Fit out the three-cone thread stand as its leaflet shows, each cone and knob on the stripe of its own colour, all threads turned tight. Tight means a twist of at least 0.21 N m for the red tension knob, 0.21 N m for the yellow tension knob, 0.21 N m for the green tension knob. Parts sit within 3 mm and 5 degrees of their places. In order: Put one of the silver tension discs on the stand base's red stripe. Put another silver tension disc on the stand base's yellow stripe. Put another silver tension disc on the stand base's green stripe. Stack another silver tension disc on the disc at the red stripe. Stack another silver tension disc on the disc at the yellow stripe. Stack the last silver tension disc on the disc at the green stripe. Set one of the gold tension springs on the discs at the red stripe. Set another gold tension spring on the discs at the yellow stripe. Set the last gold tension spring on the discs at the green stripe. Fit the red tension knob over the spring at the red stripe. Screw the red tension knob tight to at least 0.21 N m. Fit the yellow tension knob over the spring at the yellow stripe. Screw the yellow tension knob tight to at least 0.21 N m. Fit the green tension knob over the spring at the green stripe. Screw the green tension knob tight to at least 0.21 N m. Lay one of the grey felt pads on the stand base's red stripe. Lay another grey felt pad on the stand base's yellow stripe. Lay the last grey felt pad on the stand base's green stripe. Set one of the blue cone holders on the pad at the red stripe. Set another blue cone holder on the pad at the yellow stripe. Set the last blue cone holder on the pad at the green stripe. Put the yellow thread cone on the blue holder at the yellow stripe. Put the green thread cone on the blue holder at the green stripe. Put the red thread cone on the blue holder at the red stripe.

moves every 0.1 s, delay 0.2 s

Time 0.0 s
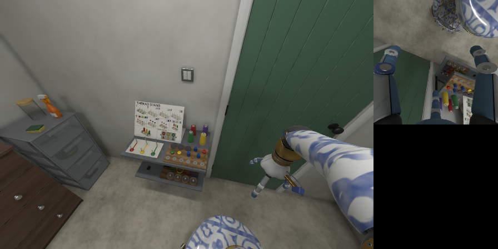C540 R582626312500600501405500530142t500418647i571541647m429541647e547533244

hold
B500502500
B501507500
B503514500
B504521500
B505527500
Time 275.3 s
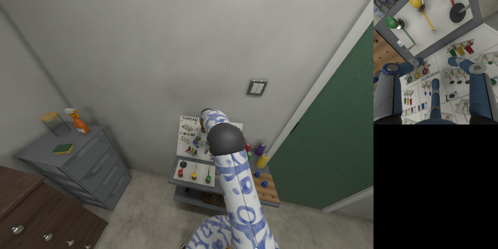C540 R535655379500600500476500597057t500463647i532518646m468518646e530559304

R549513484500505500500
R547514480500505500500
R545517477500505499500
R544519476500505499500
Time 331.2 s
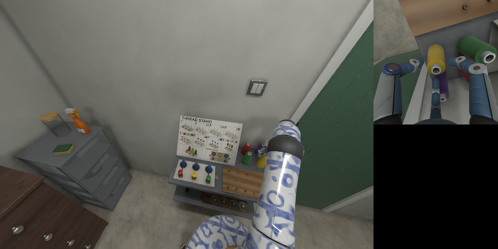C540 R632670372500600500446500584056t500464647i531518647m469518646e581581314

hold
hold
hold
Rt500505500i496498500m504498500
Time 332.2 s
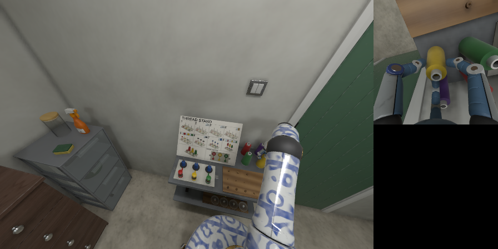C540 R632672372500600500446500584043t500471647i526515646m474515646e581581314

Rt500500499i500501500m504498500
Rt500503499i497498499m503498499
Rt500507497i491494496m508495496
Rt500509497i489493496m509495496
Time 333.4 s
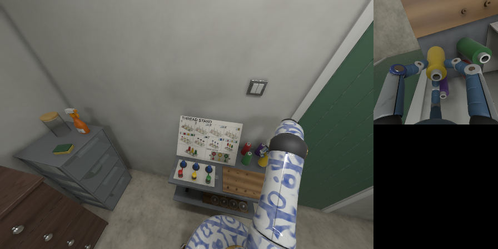C540 R631660368500600501446500584037t500474646i524514646m477513646e579573310

R464468487i486491494m513493494e471469485
R455477492
R450484496
R448490498
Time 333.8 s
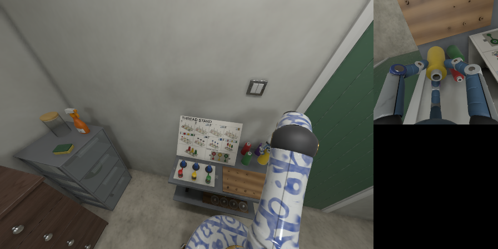C540 R617646363501600501446500584036t500475646i524514646m478513646e568558302

R447494499
R447496500
R448497501
R448499502
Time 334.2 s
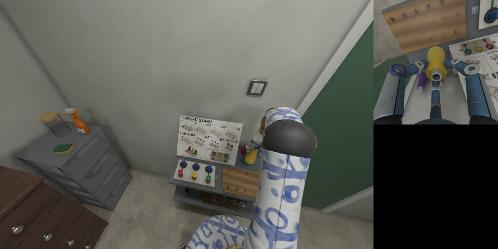C540 R594643362501600501446500584036t500475646i524514646m478513646e556550296

R448500503
R448500502
R448500502
R448501503e478498497
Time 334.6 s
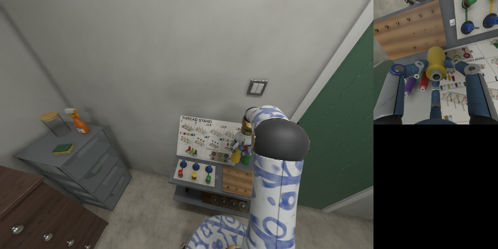C540 R571643363500600501446500584036t500475646i524514646m478513646e547547292

R448501503
R448501503
R449500502
R448501502
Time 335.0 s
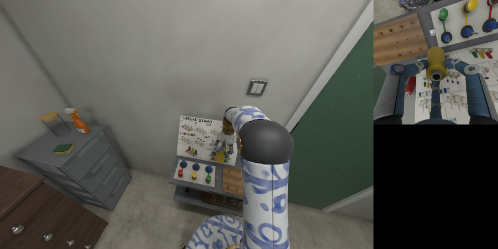C540 R549644364500600500446500584036t500475646i524514646m478513646e538547291

R448501502499500500500
R452502503
R458502503
R470503501
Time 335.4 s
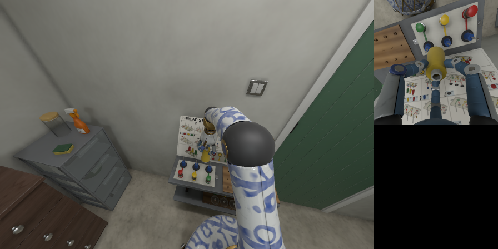C540 R526644365501600499446501584036t500475646i524514646m478513646e531549292

R485504500
R495503500
hold
R500500500
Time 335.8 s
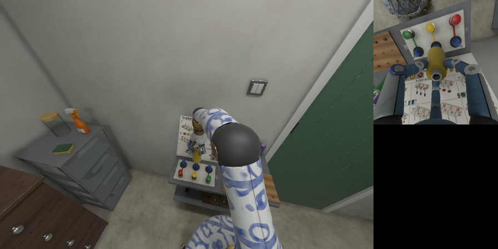C540 R518646366500600500446501584036t500475646i524514646m478513646e527550292

hold
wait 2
R501503500
R502508499501500500500
R501516499501500501500
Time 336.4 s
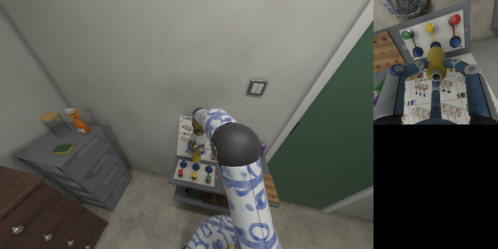C540 R518647366500600500446500584036t500475646i524514646m478513646e527550293

R501523499
R501529500
R500531500i487490494
R500528499e493511510
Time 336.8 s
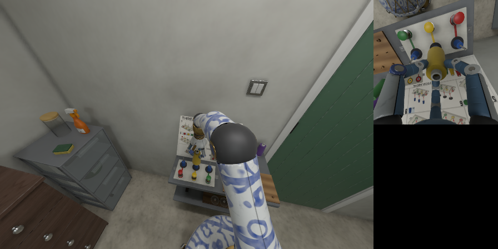C540 R518656366499600500446499584036t500475646i524514646m478513646e527553296

R500522499
R500514499
R500508500
R500503500
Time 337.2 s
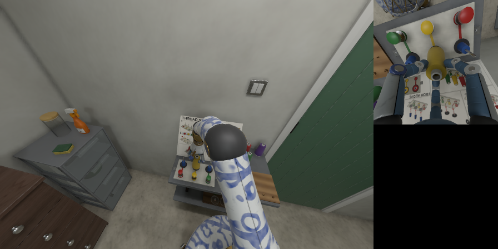C540 R518666366499600500446499584036t500475646i524513646m478513646e525557300

hold
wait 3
R500500500t500506498i493495497m506496498
R500500500500499500500t500501500i499500500m501500500
R500499500t500499500i501500500m499501500
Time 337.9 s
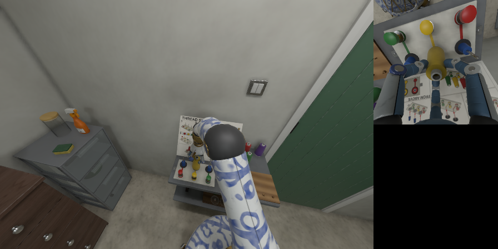C540 R518667366499600501446499584036t500475646i524513646m478513646e525557300

R500497500500499500500t500498500i501501500m499501500
R500491500t500498500i502501500m498501500
R502484500t500497500i502501500m498501500
R509478500t500492500i506503500m494503500
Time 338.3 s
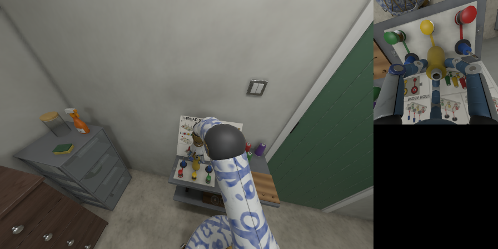C540 R518666366499600501445499584041t500472647i526514647m476514646e525556299

R517476500500501500500i505503500m494503500
R531481502500502500500
R542489504500503500500
R548496505499503500500m498501500
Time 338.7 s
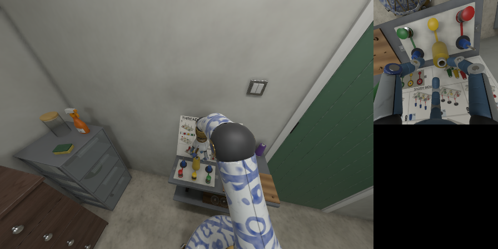C540 R526657366499600501446499584054t500465647i531517647m471517646e529552296

R550499505499503500500
R550501506500503499500
R550502506500504499500
R549502506500504500500
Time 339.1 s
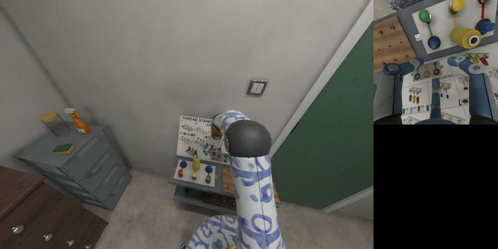C540 R547656369499600500450499587056t500464647i531518647m469518646e538552299

R549501507500503500500e517508511
R550502507500503499500
R550502508500503499500
R550502507500503500500
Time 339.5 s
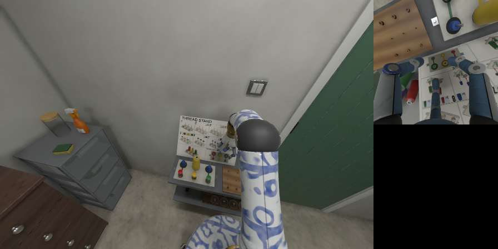C540 R569657371500600500455500589056t500464647i532518647m469518646e546556303

R550502507501503500500
R550503507501503499500
R549503507500503499500
R544503507500503500500
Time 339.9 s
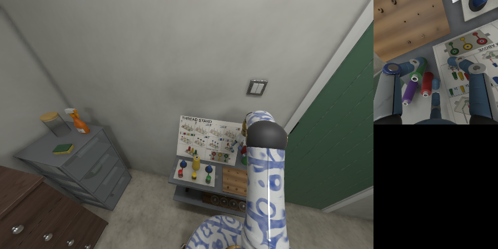C540 R591658375500600500459500591056t500464647i532518647m469518646e557562308

R537504506
R523505503
R509506501
R502504500
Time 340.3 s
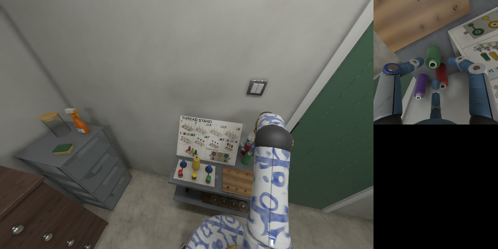C540 R606659377499600500461500592056t500464647i531518647m469518646e566569312

hold
hold
hold
hold
R500506500500501500500
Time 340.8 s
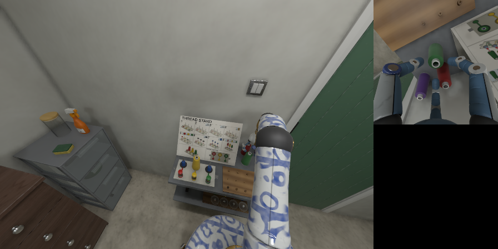C540 R607660377500600500461500592056t500464647i531518647m469518646e567570312

R500514500
R501521500
R501523499
R500518499
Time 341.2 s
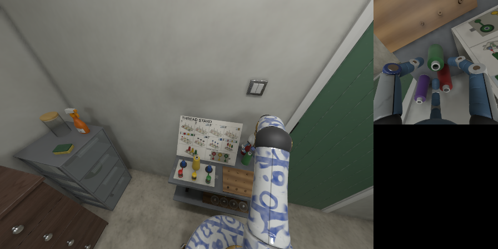C540 R607666377500600500462500593056t500464647i531518647m469518646e567572314

R500511500
R500505500
hold
hold
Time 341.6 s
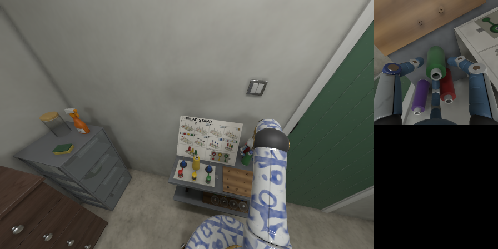C540 R607672377500600500462500592056t500464647i531518647m469518646e568574315

Rt500503500i497499500m502499500
Rt500505500i495498500m504498500
Rt500505500
Rt500505500i495497500m504498500
Rt500505500i495497500m504498500
Rt500505500m504498500
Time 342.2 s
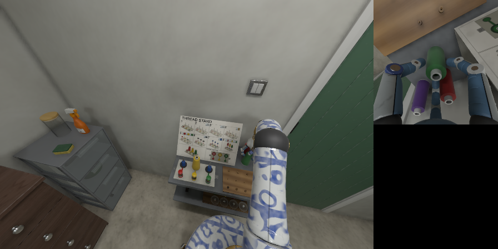C540 R607672377500600500462500592047t500469647i527516647m472516646e568574315

Rt500505500i498499500m504498500
Rt500500499i500500499m504497501
Rm504497500
Rt500504499i495496499m502498499
